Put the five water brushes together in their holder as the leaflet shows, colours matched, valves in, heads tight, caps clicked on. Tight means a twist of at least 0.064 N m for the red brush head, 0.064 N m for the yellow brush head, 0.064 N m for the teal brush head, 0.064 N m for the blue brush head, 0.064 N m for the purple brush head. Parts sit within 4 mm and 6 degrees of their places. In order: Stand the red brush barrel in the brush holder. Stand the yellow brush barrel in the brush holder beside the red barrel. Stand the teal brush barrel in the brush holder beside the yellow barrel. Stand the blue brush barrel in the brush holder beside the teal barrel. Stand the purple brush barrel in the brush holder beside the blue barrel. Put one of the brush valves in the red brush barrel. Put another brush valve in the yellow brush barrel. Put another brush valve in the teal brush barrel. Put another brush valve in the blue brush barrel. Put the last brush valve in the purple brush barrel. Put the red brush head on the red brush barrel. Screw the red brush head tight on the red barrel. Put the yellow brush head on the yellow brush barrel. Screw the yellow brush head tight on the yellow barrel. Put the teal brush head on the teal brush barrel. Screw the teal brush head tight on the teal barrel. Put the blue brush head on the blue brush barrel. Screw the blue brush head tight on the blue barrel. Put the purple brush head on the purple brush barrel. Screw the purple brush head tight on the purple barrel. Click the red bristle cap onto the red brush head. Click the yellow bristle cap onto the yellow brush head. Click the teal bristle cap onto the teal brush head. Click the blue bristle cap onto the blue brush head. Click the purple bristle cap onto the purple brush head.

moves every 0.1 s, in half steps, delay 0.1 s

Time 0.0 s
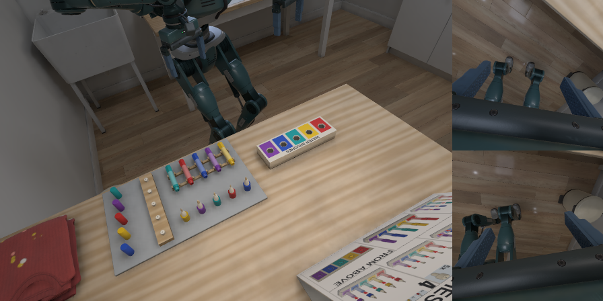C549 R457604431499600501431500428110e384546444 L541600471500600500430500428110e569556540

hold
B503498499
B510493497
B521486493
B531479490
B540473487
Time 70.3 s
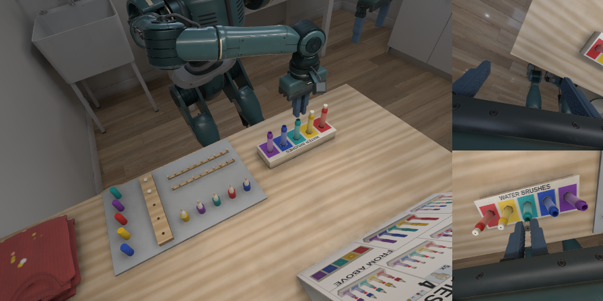C549 R536626387499600500410499456010e464557374 L596600443500600500422500437110e598562516

R498530500
R500524502
hold
R500504500
hold
hold
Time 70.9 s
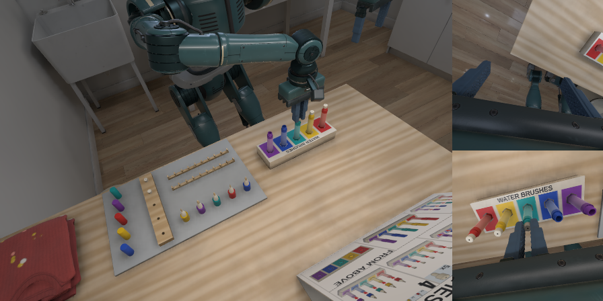C549 R536631387500600499410499456010e464559374 L596600443500600500422500437110e598562516

R500502500500500500514
hold
R500500500
hold
R500498500
hold
R500484500
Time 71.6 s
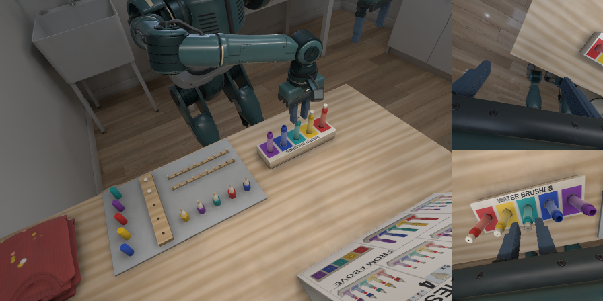C549 R536631387500600499410499456024e464559374 L596600443500600500422500437110e598562516

R500458500
R480450493
R443462481500502500500
R410486471500504502500
R396506465500506500500e401494475
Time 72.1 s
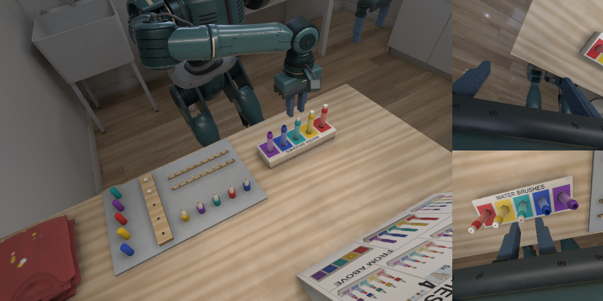C549 R529622385500600499410499457024e453555371 L596600443500600500422500437110e598562516

R394522465502506500500e395502479
R394526465502506500500
R394526465500506502500
R394526465500506502500
R394526465500506502500
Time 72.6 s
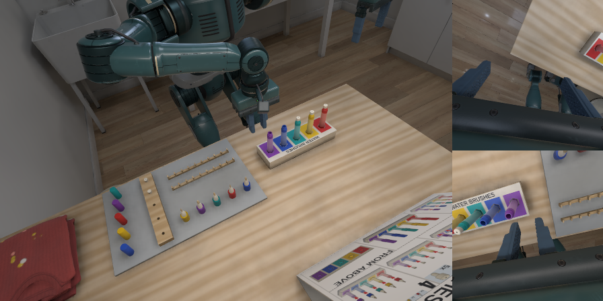C549 R501628375500600499408500462024e424558368 L596600443500600500422500437110e598562516

R394528465500504502500
R396528465500504502500e399522523
R396526465500506502500e399522531
R396526465500506500500e400526539
R394526463500506502500
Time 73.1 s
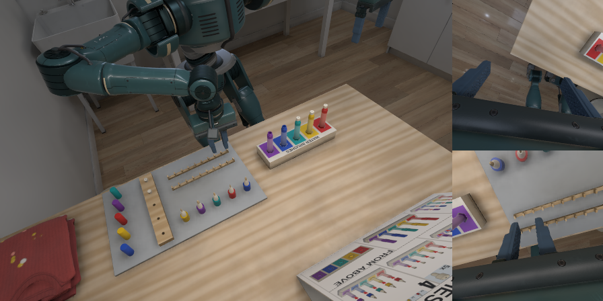C549 R473634366499600500406499466024e397565374 L596600443500600500422500437110e598563516

R394526463500506502500
R394526463500506502500
R392528465500506502500
R394526465498506500500
R396526465498506500500
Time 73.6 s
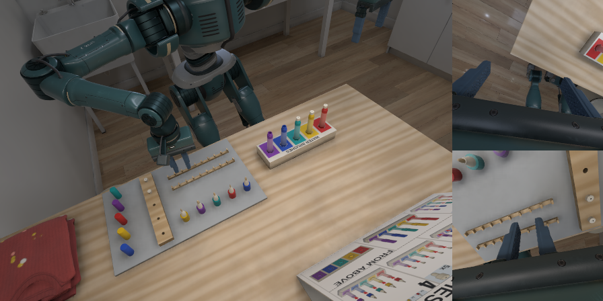C549 R445642357499600501404499471024e376575389 L596600443500600500422500437110e598563516

R398526465500506502500
R412528470
R439526479500502502500
R465520490
R488510495
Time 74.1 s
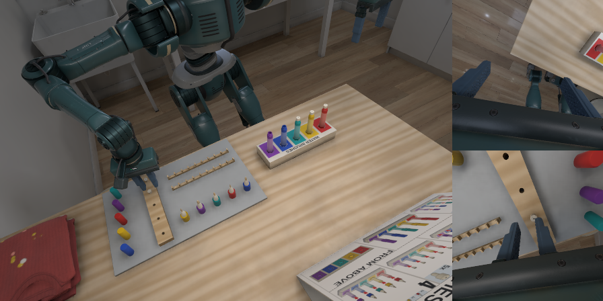C549 R423648350499600501403499475024e368578398 L596600443500600500422500437110e598563516

R498502498500502500500
hold
hold
R500510502
R500520502500500500494
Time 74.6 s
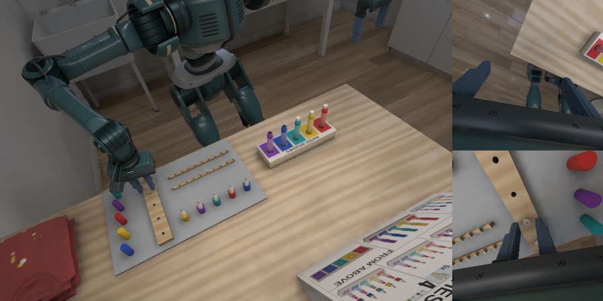C549 R422649349499600501403499475024e368578398 L596600443500600500422500437110e597563516

R500522500
R500518500
R500510500
hold
hold
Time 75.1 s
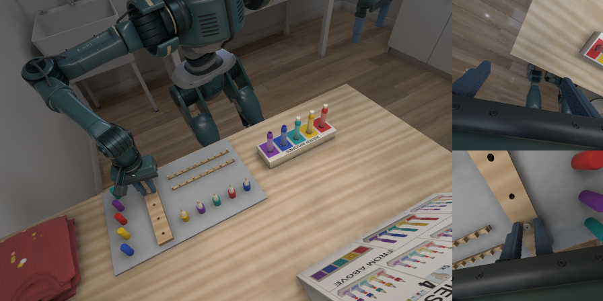C549 R422654349499600501403499475018e369578398 L596600443500600500422500437110e597563516

R500500500500500500482
hold
hold
hold
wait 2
R500474500
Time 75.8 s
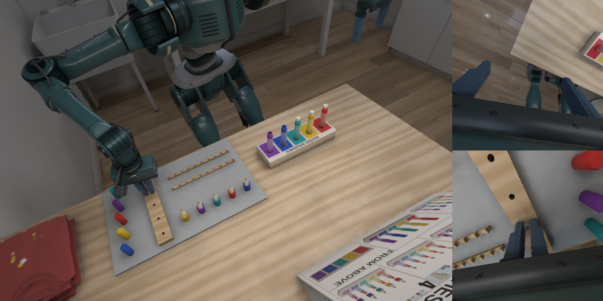C549 R422654349499600501403499475010e369578398 L596600443500600500422500437110e597563516

R506448504
R541442514500498500500
R579454524500496500500
R602464531500494500500
R606470533500494500500
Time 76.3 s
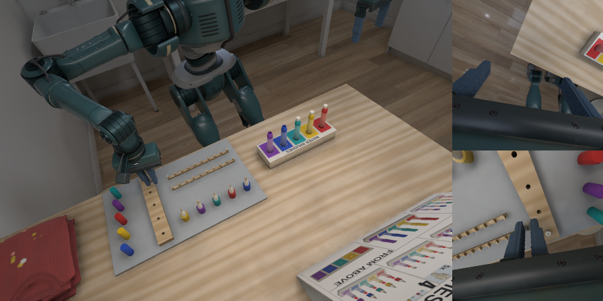C549 R433642353499600500404499474010e373576392 L596600443500600500422500437110e598563516

R606472535500494500500e561466439 Le500502500
R608472535500494500500e571460438
R608472533500492498500e579460442
R608474535502492498500e585464446
R608472535502494498500e594462451
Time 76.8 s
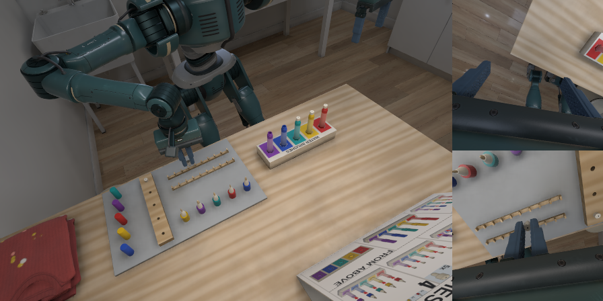C549 R462635362498600500405498468010e392566377 L596600443500600500422500437110e598563516

R608472535500494498500
R606472533500494498500
R606472533500494500500
R606474533500494500500
R608474535500494498500e606474489
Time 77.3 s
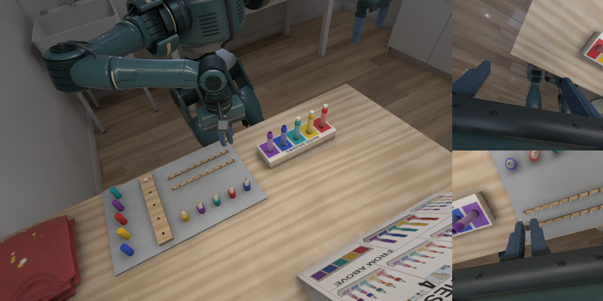C549 R490628371498600500407498463010e419558368 L596600443500600500422500437110e598563516

R606472535500492498500e606472499
R608472535500492498500
R606480533500494500500
R598494531500494500500
R569512522
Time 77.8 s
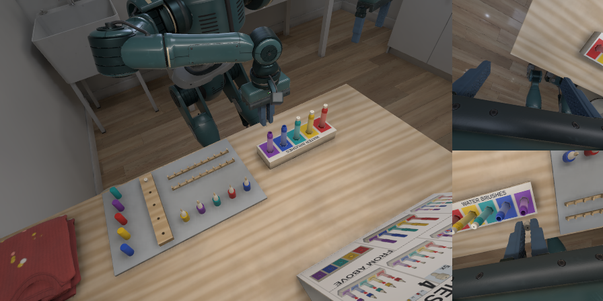C549 R518622380498600499410498457010e447554370 L596600443500600500422500437110e598563516

R539528512500498498500
R514524501
R504510500
hold
hold
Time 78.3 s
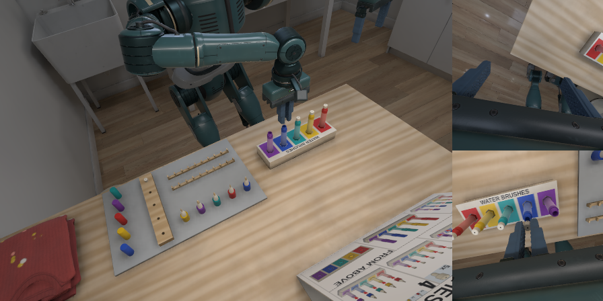C549 R525626382499600499410499456010e453556371 L596600443500600500422500437110e598563516

R498512500
R500522500
R500526500
R500522500
R500514500
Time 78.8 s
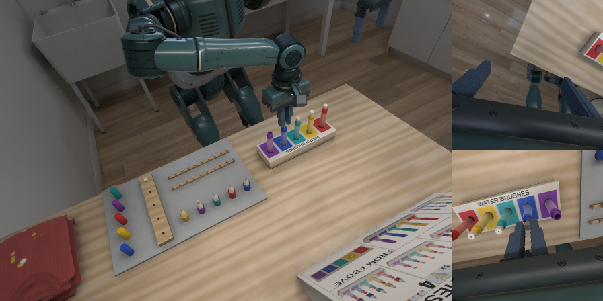C549 R525630382499600499410499456010e453559370 L596600443500600500422500437110e598563516

hold
hold
R500500500500500500514
hold
R500498500
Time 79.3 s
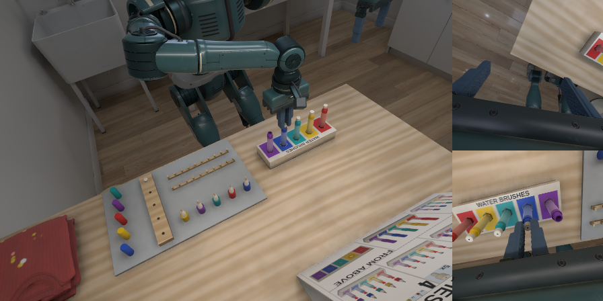C549 R525631382499600499410499456020e453559370 L596600443500600500422500437110e598563516

R500492500
R500470500
R492454498e486472503
R456466492500502500500e452474494
R413494482500504500500e415488486
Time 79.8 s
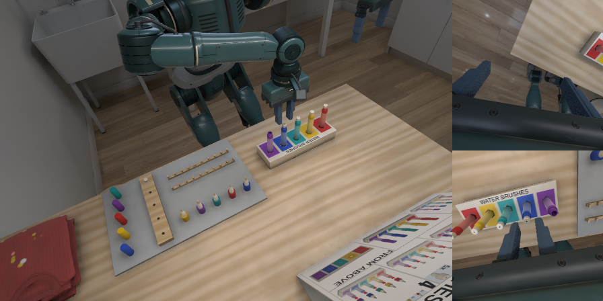C549 R522624381499600499410499456024e449555370 L596600443500600500422500437110e598563516

R391516478500506500500
R389522478500506500500
R391526480500506500500
R391526478500506502500
R389526476500506502500
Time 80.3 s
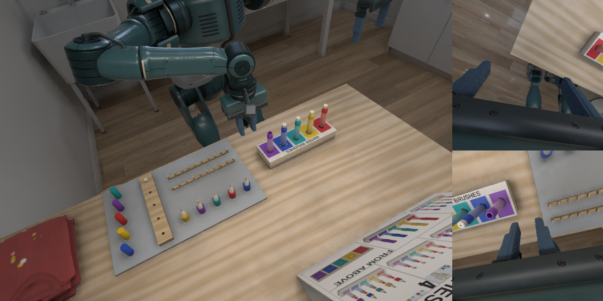C549 R493629376499600499408499461024e420558368 L596600443500600500422500437110e598563516

R389526478500506502500
R391528478500506500500e390526534
R391526478500506500500
R391526478500506502500
R389526478500506502500
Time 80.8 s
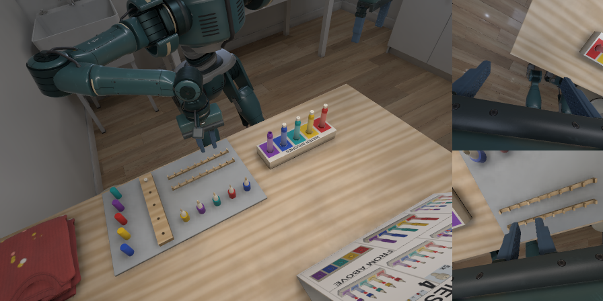C549 R464636370500600499406499466024e391567378 L596600443500600500422500437110e598563516

R389528478500506502500
R391526480500506502500
R389526478500506502500
R391526476500506500500
R393526477500506500500e448536579
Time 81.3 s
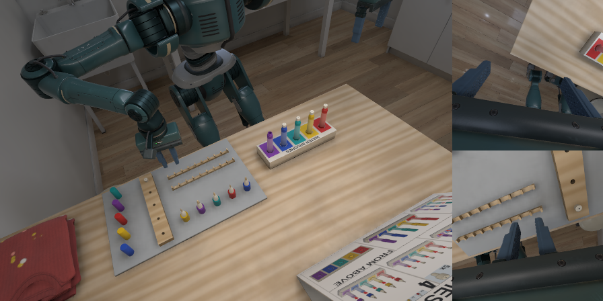C549 R435643364500600500404500471024e369579398 L596600443500600500422500437110e598563516

R399526479500506502500e460532570
R421526484e475526551
R449524491500504502500
R476516495
hold
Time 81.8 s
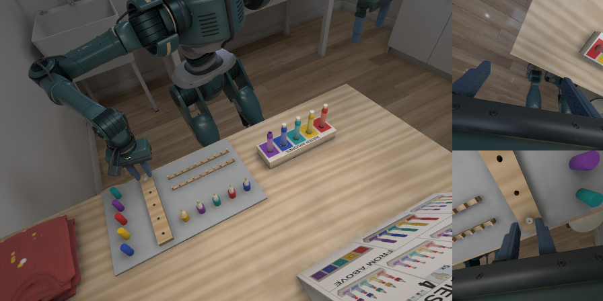C549 R417649360499600501403499475024e362584410 L596600443500600500422500437110e598563516

hold
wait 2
R502508498
R502518498500498498494
R502522498
R500520500
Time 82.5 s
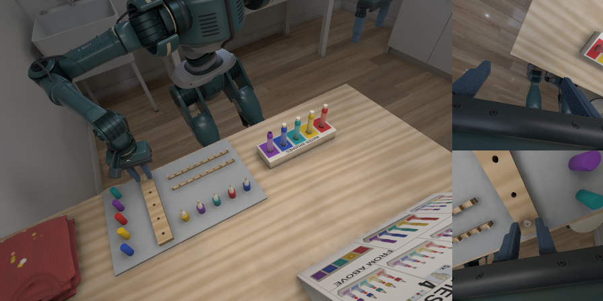C549 R417652360500600501403500474019e363583409 L596600443500600500422500437110e598563516

hold
hold
hold
R500500500500500500482
hold
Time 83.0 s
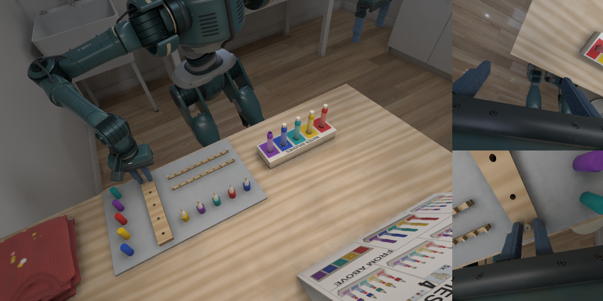C549 R417653360500600501403500474017e363583409 L596600443500600500422500437110e598563516

hold
hold
hold
hold
R500474500
R506448502
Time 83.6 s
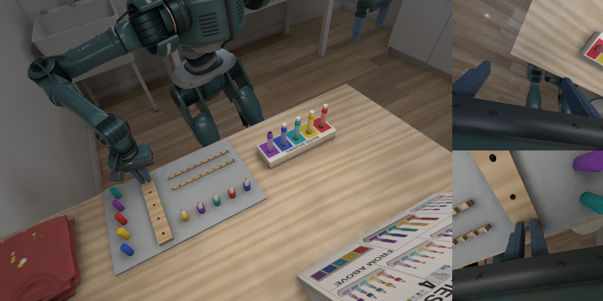C549 R417652360500600501403500474010e362583409 L596600443500600500422500437110e598563516

R542444508500498500500
R583456514500496500500
R607466517500494502500
R611472518500494500500
R613476520500492498500
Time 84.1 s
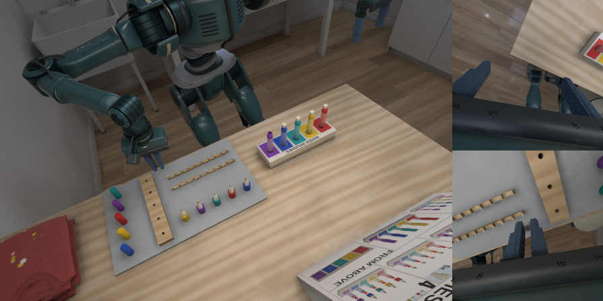C549 R438640363499600500404499471010e371577395 L596600443500600500422500437110e598563516

R611476520500492498500
R611476520500494500500e584452424
R611474520500494500500e594448429
R611474518500494498500e601450439
R611476518502494498500
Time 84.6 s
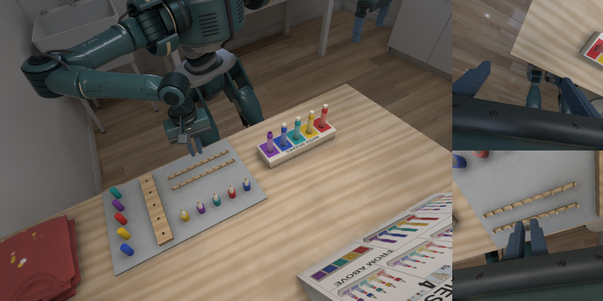C549 R467634369499600499406498465010e394565376 L596600443500600500422500437110e598563516

R611476518500494498500
R611476518500492500500
R611474518500492500500
R611474518500494498500e611472486
R609476518500494498500
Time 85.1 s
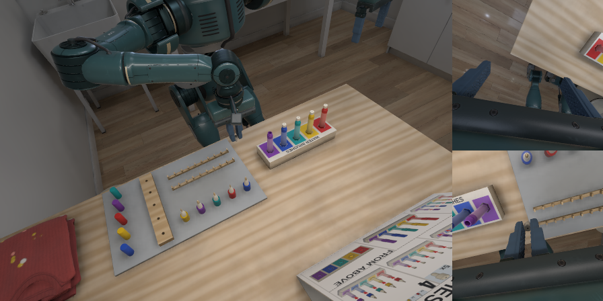C549 R496627373498600499409498459010e423557368 L596600443500600500422500437110e598563516

R603480519500494498500
R581492514500494498500
R555500509
R524504503
hold
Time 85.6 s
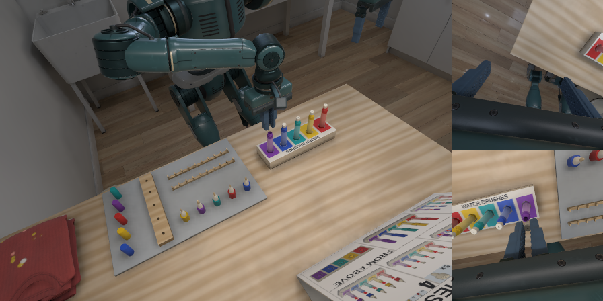C549 R515625377499600499410499456010e441556368 L596600443500600500422500437110e598563516

R500500500
hold
R500502500
R500512500498500500500
R498522500
R498526500
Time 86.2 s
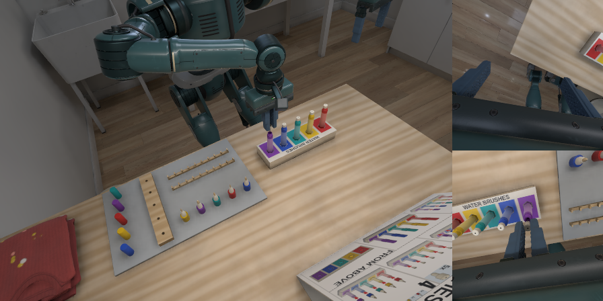C549 R515627377500600498410499456010e442556368 L596600443500600500422500437110e598563516

R500524500
R500514500
hold
R500502500
R500502500
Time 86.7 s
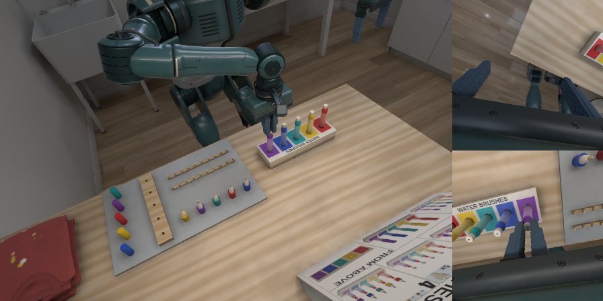C549 R515631377500600498410499456010e442558368 L596600443500600500422500437110e598563516

R500502500500500502514
hold
R500500500
hold
hold
R500498500
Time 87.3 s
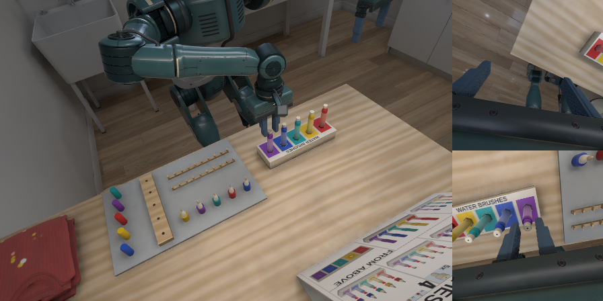C549 R514631377499600498410498456024e442558368 L596600443500600500422500437110e598563516

R500492500500500500509
R500472500
R496456494
R470470469e464484500
R445496441e440502495
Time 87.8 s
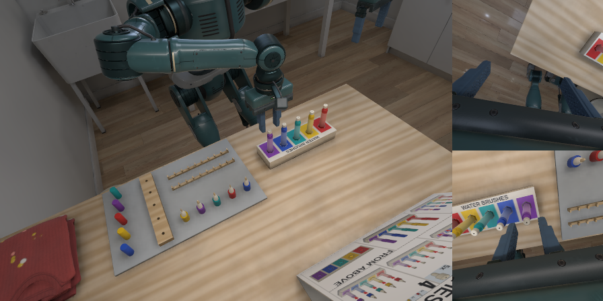C549 R512624374499600498410498456033e439555368 L596600443500600500422500437110e598563516

R430518425502500500500e428516494
R428530422e430524496
R428532422502500500500e434522499
R428536424e438520503
R430540425
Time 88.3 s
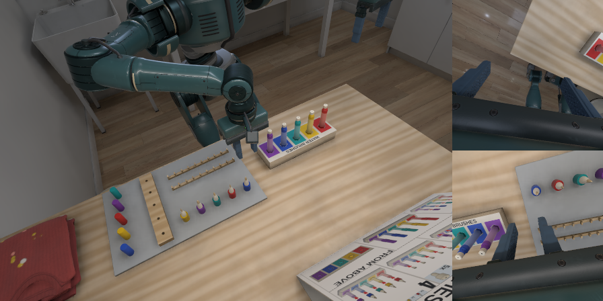C549 R494631354499600500410500456033e421560368 L596600443500600500422500437110e598563516

R439548435
R460548458500500500500
R481544479
R494526492
hold
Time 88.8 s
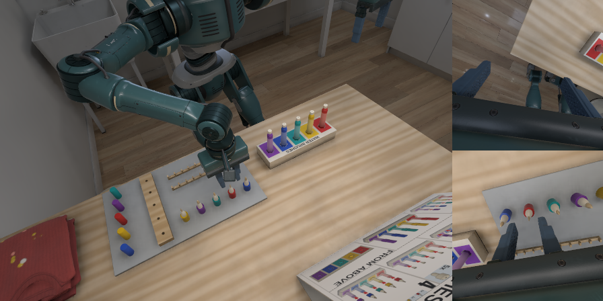C549 R484642344499600501410500456033e416566368 L596600443500600500422500437110e598563516

R500500500
hold
R500504500
R500520498
R498538496500500502500
R498546496
